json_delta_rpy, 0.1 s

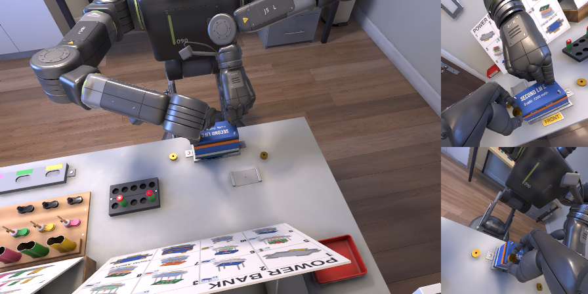R 455 -52 103, 0 0 -100, -97 25 0, 7, tips 15 32 124, 16 62 125, 7 45 63, -10 43 56, -22 42 51. L 413 53 103, 0 0 -100, -100 -9 0, 7, tips 15 -31 124, 16 -61 126, 7 -45 63, -10 -42 56, -22 -42 51. Base. Camera 899 -53 669, -57 8 -82, 19 98 -3

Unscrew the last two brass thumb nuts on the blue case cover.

{"right": {"position": {"x": 0.5, "y": -0.5, "z": 0.2}, "rotation": {"roll": 0.1, "pitch": 0.3, "yaw": 7.9}, "grip": 0.00}, "left": {"position": {"x": -0.1, "y": 0.4, "z": 0.1}, "rotation": {"roll": 0.2, "pitch": 0.4, "yaw": 7.9}, "grip": 0.00}}
